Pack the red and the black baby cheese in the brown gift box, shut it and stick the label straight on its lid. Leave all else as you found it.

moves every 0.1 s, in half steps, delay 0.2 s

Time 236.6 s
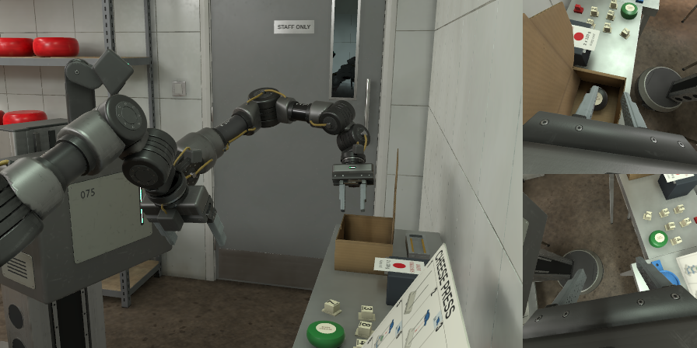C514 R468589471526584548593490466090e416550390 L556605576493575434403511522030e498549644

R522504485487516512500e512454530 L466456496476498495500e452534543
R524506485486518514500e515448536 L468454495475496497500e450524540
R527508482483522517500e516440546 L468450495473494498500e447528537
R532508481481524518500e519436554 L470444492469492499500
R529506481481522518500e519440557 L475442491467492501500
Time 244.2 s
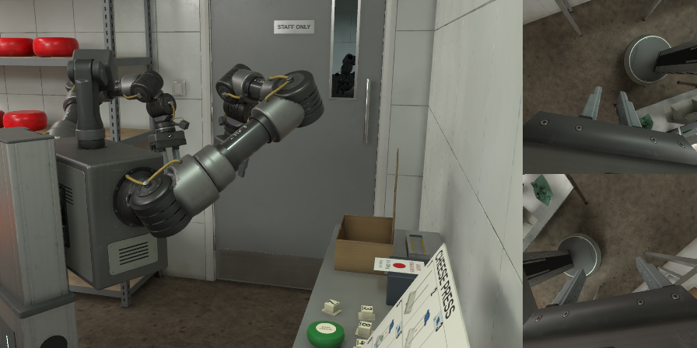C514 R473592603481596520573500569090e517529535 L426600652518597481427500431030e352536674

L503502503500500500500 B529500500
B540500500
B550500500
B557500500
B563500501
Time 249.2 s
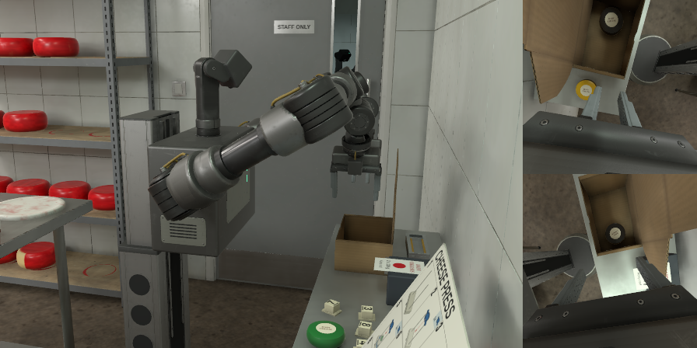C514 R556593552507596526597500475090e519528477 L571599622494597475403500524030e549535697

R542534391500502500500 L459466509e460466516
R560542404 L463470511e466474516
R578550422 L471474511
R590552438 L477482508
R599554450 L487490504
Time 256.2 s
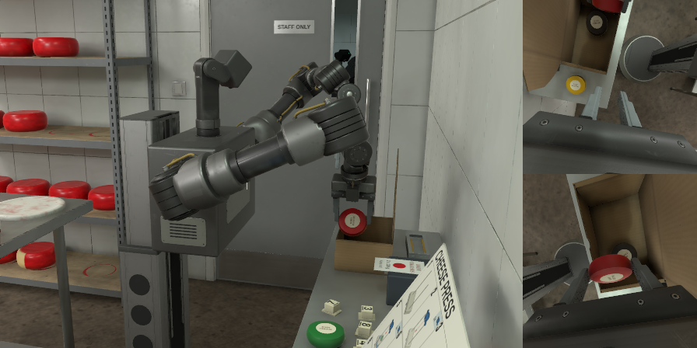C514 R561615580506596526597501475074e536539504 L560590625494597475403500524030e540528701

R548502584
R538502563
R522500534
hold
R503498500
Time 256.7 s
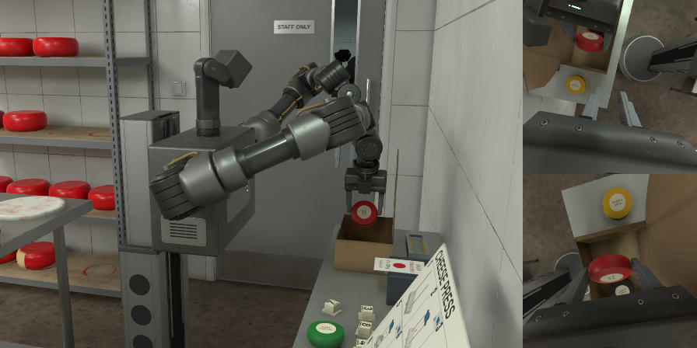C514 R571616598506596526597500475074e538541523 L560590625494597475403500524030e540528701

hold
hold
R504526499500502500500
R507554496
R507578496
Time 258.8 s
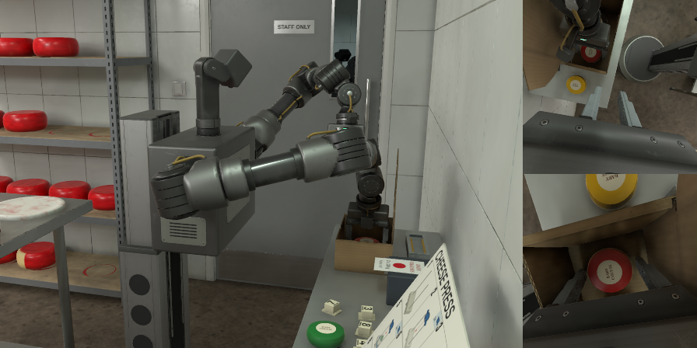C514 R574639598507596527597501474088e543556526 L560588625494597475403500524030e540527701

R500454500e500454500 L499454499e500454500
R500446500e499448499 L500446500e499450499
R500440500e499444499 L500440500e496446498
R499446499e499448499 L500446500e499450499
R499448499e499450499 L499450499e499452499
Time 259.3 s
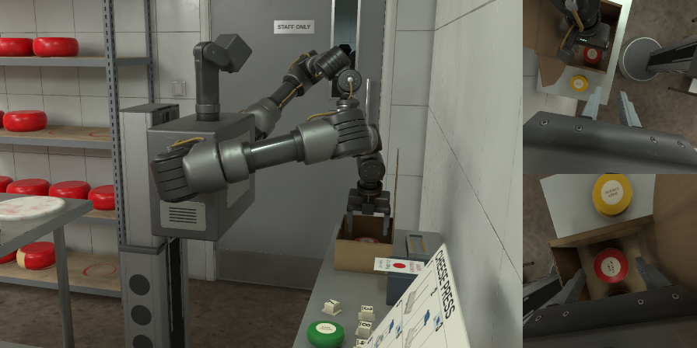C514 R574629598507596527597500474088e543547526 L560578625494597475403500524030e540518701

R500456500e500456500 L500456500e500456500
R500454500e500456500 L500454500e500454500
R500454500e500454500 L500454500e500454500
R500454500e500454500 L500454500e500454500
R500456500e500456500 L500456500e500456500
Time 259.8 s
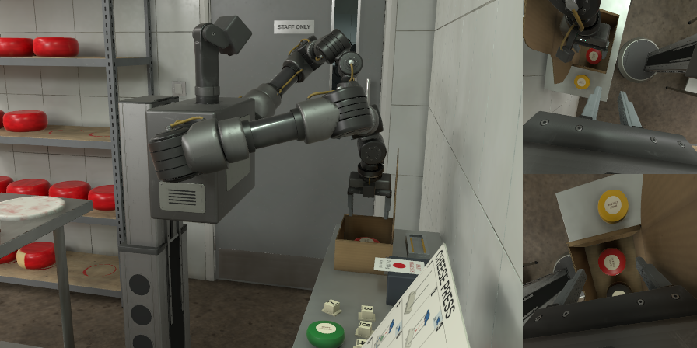C514 R574616598507596527597501474088e543533526 L560565625494597475403500524030e540504701

R500458500e500458500 L500456500e500456500
R500458500e500458500 L500458500e501458499
R500454500e500456500 L499456499e500456500
R499454499e500454500 L499456499e500456500
R499456499e501456499 L499456499e500456500
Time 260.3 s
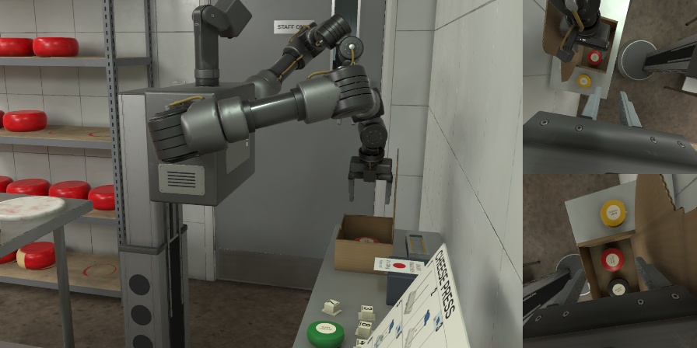C514 R574605598507596527597501474088e543522526 L560554625494597475403500524030e540493701

R499456499e500456500 L500456500e500456500
R500456500e500456500 L500456500e500456500
R500456500e500454500 L500456500e500456500
R500456500e500456500 L500456500e500456500
R500456500e500456500 L500456500e500456500
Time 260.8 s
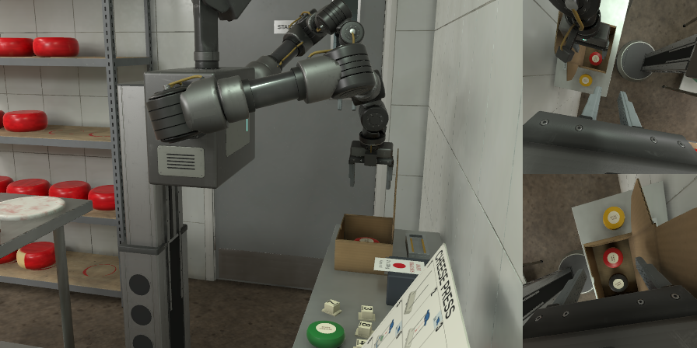C514 R574594598507596527597500474088e543511526 L560543625494597475403500524030e540482701

R500454500e500456500 L499454499e500456500
R500456500e500456500 L499454499e501456499
R500456500e500456500 L500456500e501456499
R500456500e501456499 L500456500e500456500
R500456500e501456499 L500458500e500456500
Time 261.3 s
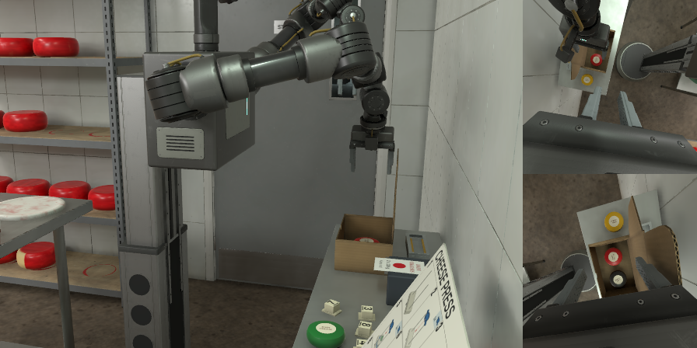C514 R574584598507596527597500474088e543501526 L560532625494597475403500524030e540472701

R499464499e501460499 L499462499e501458501
R499472499e501466499 L499472499e504464502
R499482499 L500482500e503476500
R500492500
hold
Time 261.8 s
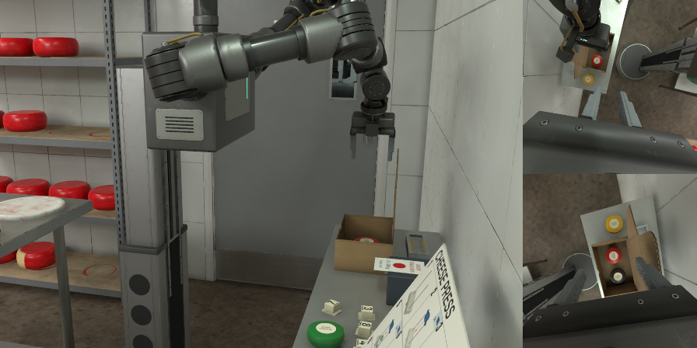C514 R574575598507596527597500474088e543492526 L559524625494597475403500524030e540463701

hold
hold
hold
B498500500
L499498499 B489500500
B474500500
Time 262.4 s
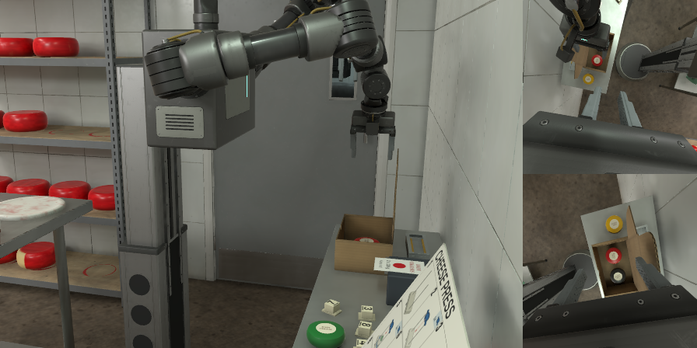C514 R574575598507596527597500474088e543492526 L560524625494597475403500524030e540462701

B460500500
B451500501
B449500501
B455500501
B469500500
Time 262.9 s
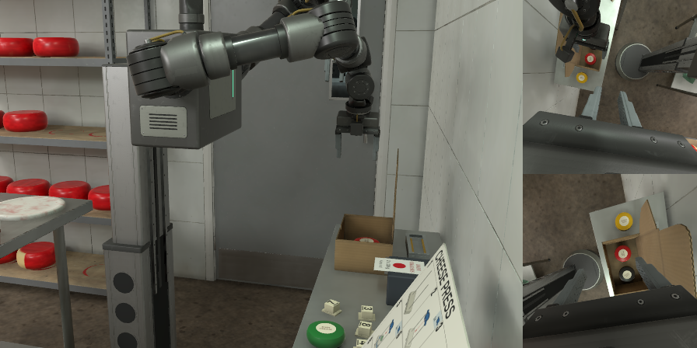C514 R557575603506596527597501474088e523492531 L543524629493597475403500524030e520462706

B485500500
hold
hold
R503500500500500500500
hold
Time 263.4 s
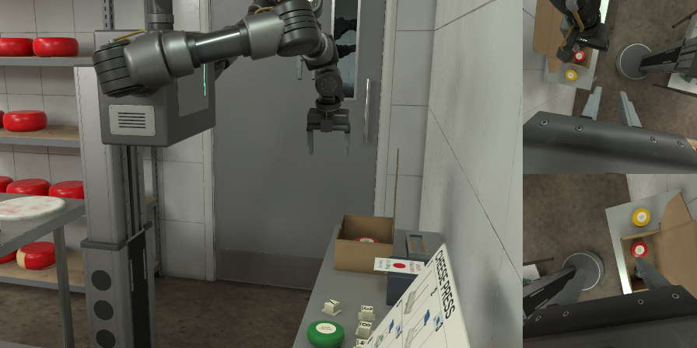C514 R547575605507596527597500474088e515492533 L532524632494597475403500524030e512462708

R489494503
hold
hold
hold
hold
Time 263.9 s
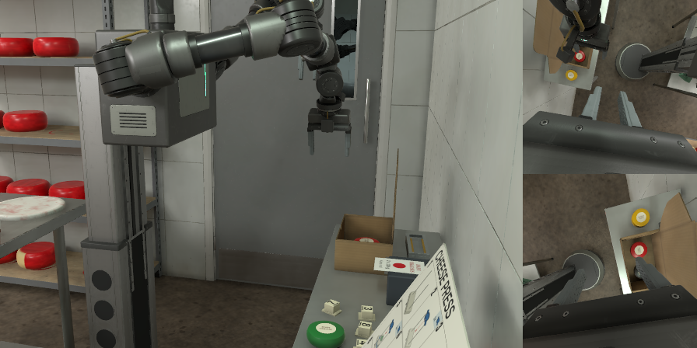C514 R545575606507596526597500474088e515492533 L531524632494597475403500524030e512462708

hold
R505502476504500499460 L513518496
R517508451510500499460 L536540491
R533514421516500496460 L565564484
R542516408518500496460 L581574478
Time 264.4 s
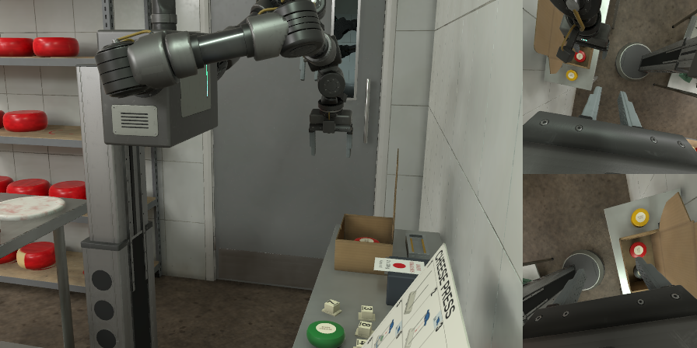C514 R547575603508596528597500474088e516493527 L533526632494597475403500524030e515464707

R543516398520500495463 L585580479
R540514400521500496500 L581580480
R536512405521500493500 L578580486499502499500e548534460
R536512405521500493500 L578580486
R537514403520500495500 L582580485
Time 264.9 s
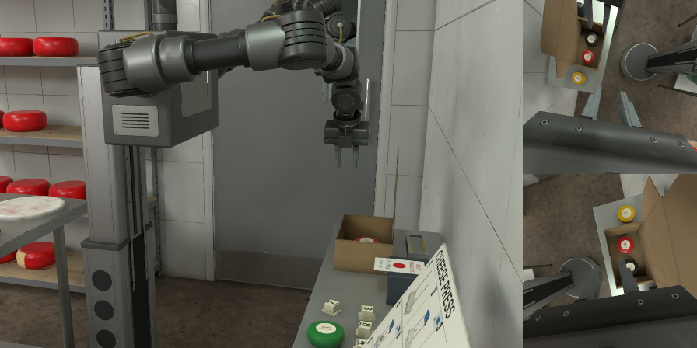C514 R557579580511590543597501474031e514500499 L553545627493597475403499524030e527473698

R542514399520500495500 L585582482
R543514398520500495500 L584582481
R542514399523500495500 L582582482500500497500
R539514402523500495500 L581580483
R537518406520502495500 L581580483
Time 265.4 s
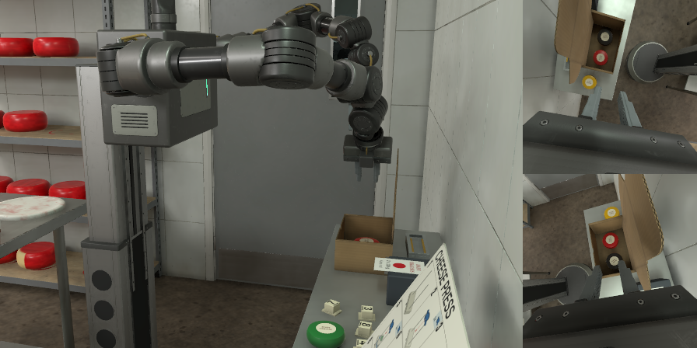C514 R566583556515580557597500474031e506509479 L572565623492596475403499525030e538483685

R533534416517502495500 L581578483
R528556431513500496500 L581578483
R516562456509500497500 L570568486
R507554482 L554550487500502497500
R501530499 L530526494
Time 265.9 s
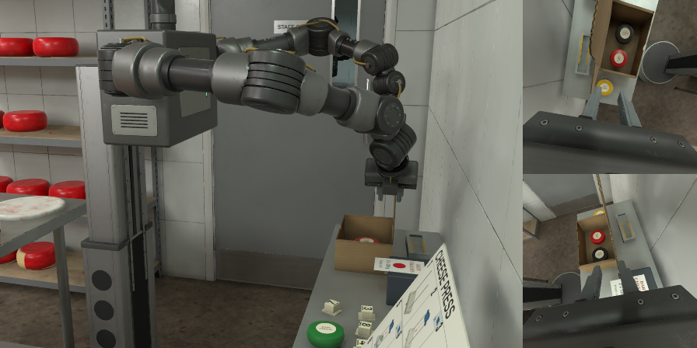C514 R574591536518570569597500474031e502520473 L592584619493597475403499525030e547496668

R499512501
hold
hold
hold
R508514511 L506516494
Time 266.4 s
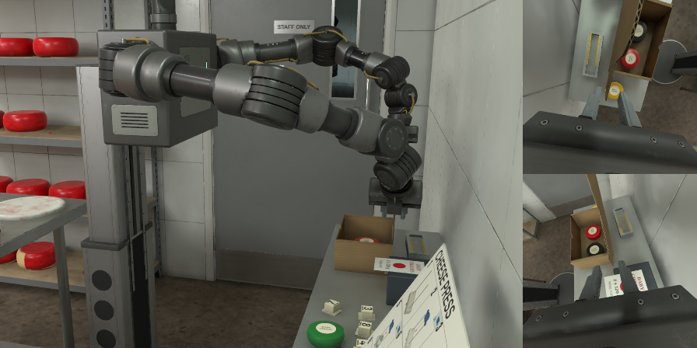C514 R574597535519570569597500474031e502522473 L597589618494597475404500526030e548499664

R515528527 L506534492
R516542543 L503548489
R515546547 L500550489
R510540543 L497544489
R506530530 L497530491
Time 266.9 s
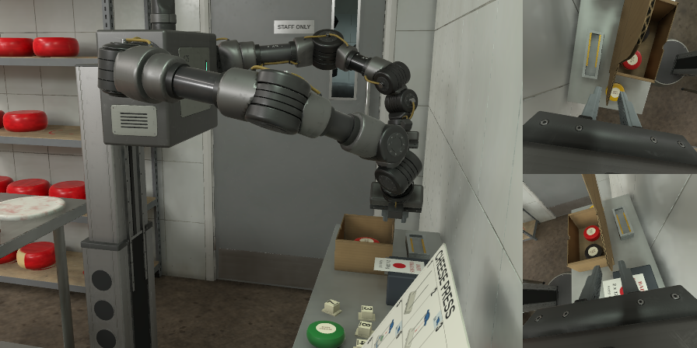C514 R577602540518570569597500474031e505527480 L598595616494597475403500526030e549505661

R503514514 L497514494500498500500
hold
hold
R500498500500500500470 L499500501500500500470
hold
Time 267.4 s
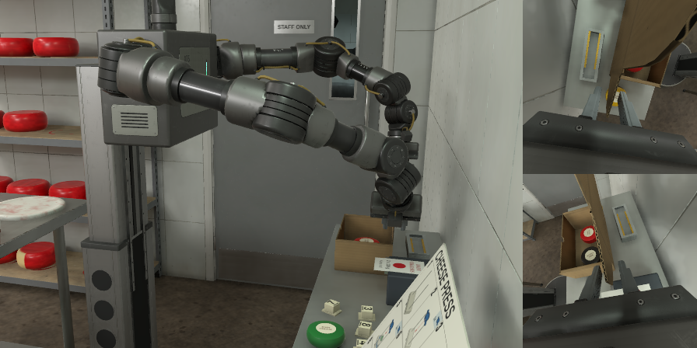C514 R578608546519570569597500474031e507531484 L597601615494597475403500525030e549508660

hold
hold
hold
hold
hold
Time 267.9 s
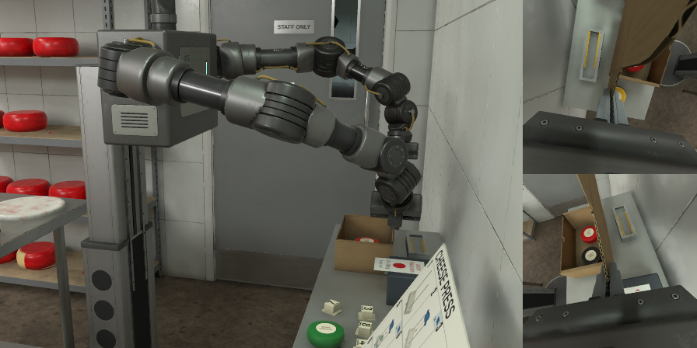C514 R578607546519570569597500474003e507530484 L597601615494597475403500525003e549508660

hold
R496500501500508500500 L499500501500492500500
R494500503500516500500 L496500501500484500500
R490500504500526500500 L490498501500474500500
R487500504501532499500 L487498501500468500500
R484500507501538499500 L486498500500462500500
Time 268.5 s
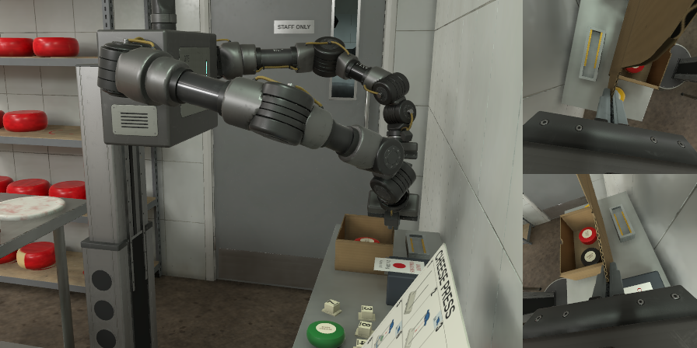C514 R578607546525570567594500465003e504531480 L596601615496597475401500516002e549508663

R484500510503540500500 L486500500497460500500
R484500510503542500500 L484500498499458501500
R486500511503542500500 L486498497499456501500
R487500512503542500500 L486500497499456501500
R488500514501542501500 L486500497499456501500
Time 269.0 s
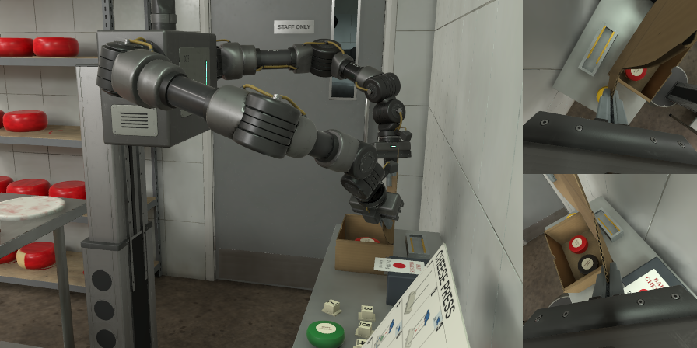C514 R574607548547570554576499435002e498536471 L593601615505597475402500483002e548509671

R488500514501542501500 L485498495499458501500
R490500515500542500500e507514516 L486498494500456500500
R491500517501542499500e511514523 L487500493499456499500e498500507
R493502515500542500500 L486500491500456500500
R494500517500542500500 L487498490500458500500
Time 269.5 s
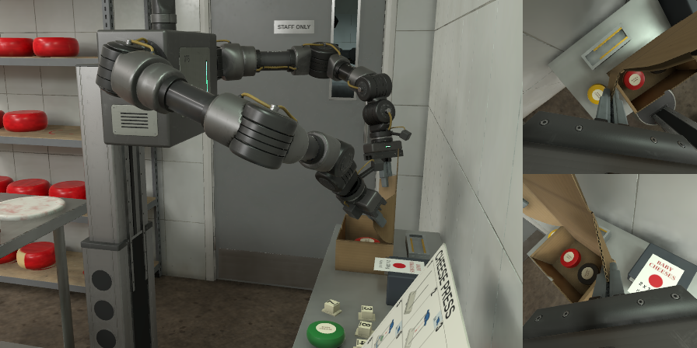C514 R571607551563570534548500412002e498540473 L590601614514597478415500448002e547511675

R494500517500542500500 L487500490499458501500
R495500518500542500500 L489500488499458501500
R498502518500540500500 L490500490500458500500
R498500518500540500500 L492498489500458500500
R498500518500540500500 L492498489500458500500
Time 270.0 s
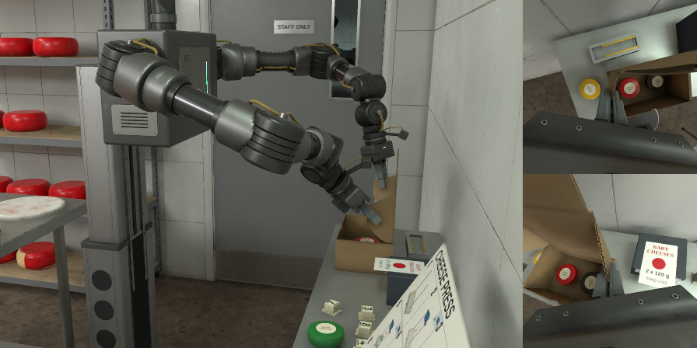C514 R570607555571570509513500401003e503545485 L587601612521597484439500421002e547512673

R501500518500540500500 L493498487500460500500
R502502517500538500500 L493500487500462500500
R503502514500534500500 L495500489500466500500
R501502513500528500500 L496500490500470500500
R497502511499522496500e489542558 L495500491499478496500
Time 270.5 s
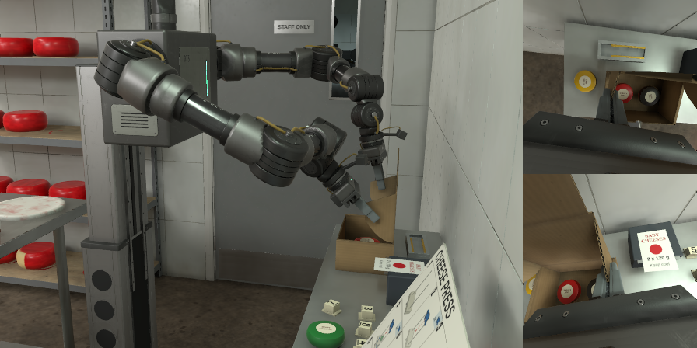C514 R571607558570570485480500402002e505557506 L586601609525597492468500405002e548513667

R494504508497514491500e485536534 L490502496497486491500
R490508507495506483500e490520501 L484506501495496483500
R486510505493498476500e502490473 L480510505493502476500
R482514504491492470500e515464469 L477514508494506470500
R480516502491492467500 L474516508494508467500
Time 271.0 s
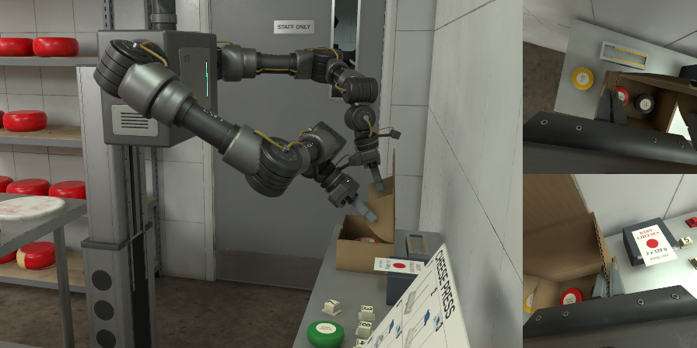C514 R569609560575561476469500405002e503562512 L583602608536593492478500402002e548515670

R483518502489494469500 L476518507492506469500
R486518503491496470500 L479518507492504472500
R489516503492498474500 L483516505493502476500
R493514501493498479500 L486512503495502480500e493520513
R496508501496500487500 L490508501497500489500e497510503
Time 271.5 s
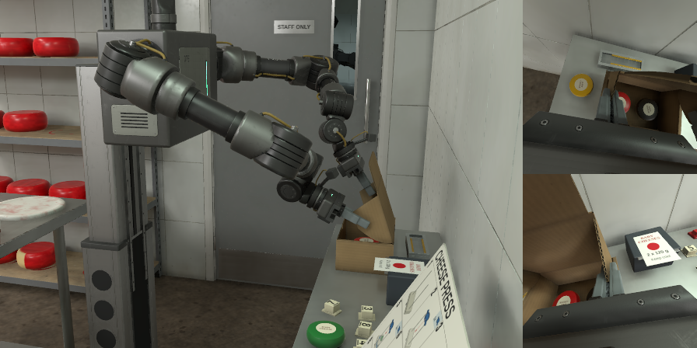C514 R566613561589538476474500403002e508553513 L578606610558580484474500403002e546523678

Le500502500
hold
hold
L500500500500500500524
L497496500
L483476505
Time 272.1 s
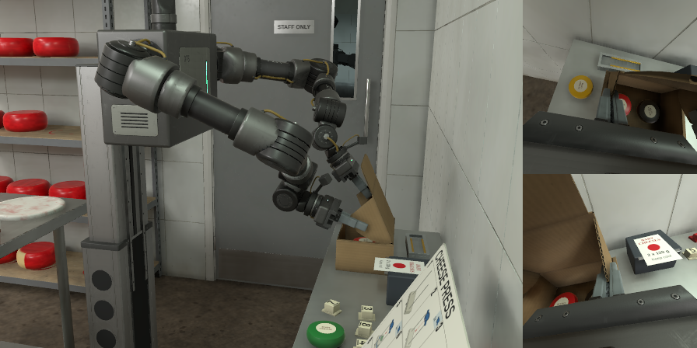C514 R565614561591533476474500403002e509553516 L577607611563576483475500403002e545524678

L466452508500502500540
L456426509501508501540
L456410506503516503540
L473400501504528502533
L490404496504536502500
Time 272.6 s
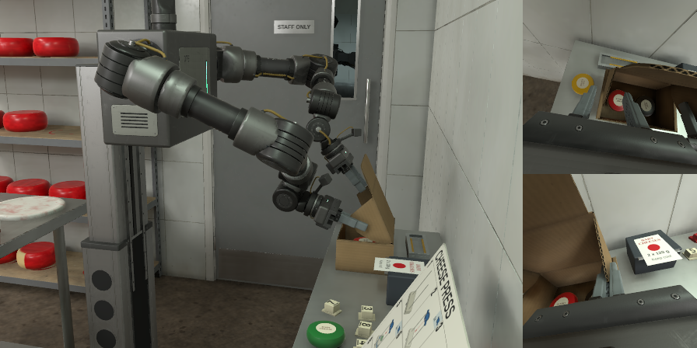C514 R565614561591533476474500403002e509552516 L570597612562576481471500404062e546515680

L500404492504540502500e472442566
L502404490504540504500e469442560
L503410489503542503500e468450556
L503420486503542503500
L507430485503540503500
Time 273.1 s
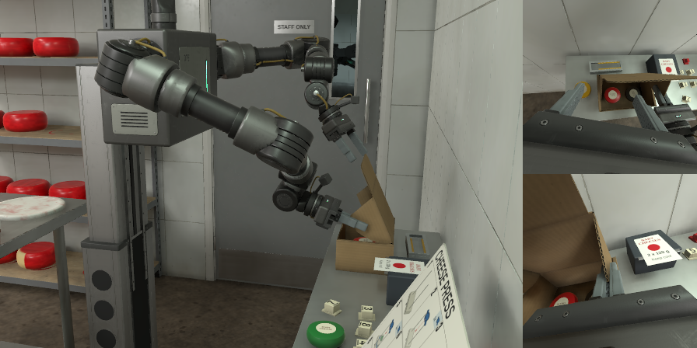C514 R565614561591533476474500403002e509553516 L568573610552578466444502417088e539501694

L509442483503540503500
L510458479504540502500
L513470476504542502500
L516482473503542503500
L518492472503540503500
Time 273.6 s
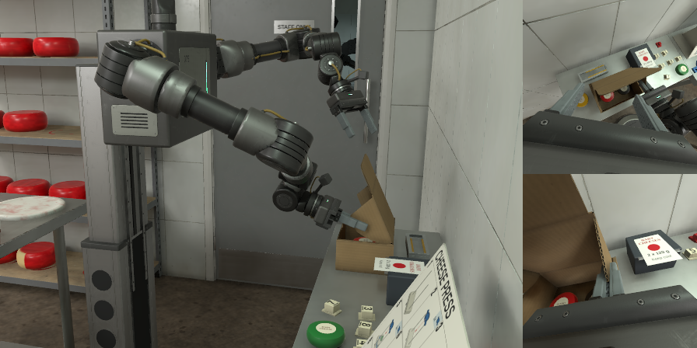C514 R565614561591533476474500403002e509553516 L570559606537580453419503441088e536497698

L519502471503540503500
L522510468504540502500
L525520468504540502500
L523530467504540502500
L526534467501540501500
